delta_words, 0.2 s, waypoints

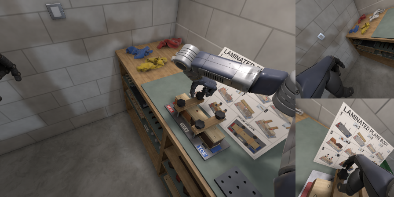R 240 451 461, 0 100 0, 98 0 19, 51, tips 15 14 124, 23 80 125, 5 81 125, -10 40 61, -22 40 55. L -382 252 288, 0 100 0, 0 0 -100, 44, tips 15 -6 124, 15 -87 125, 6 -44 74, -10 -40 66, -21 -39 59. Base. Head 0 46. Camera 594, 0 72 69, 100 0 0

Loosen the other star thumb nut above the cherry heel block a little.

R right 1 up 1 ccw 1 close 3t500500501i500498500m501498500r500500503l501499503 L right 1 tipaway 0 open 1i500500500m500500500r500500500l500500500 B500500500 E499501
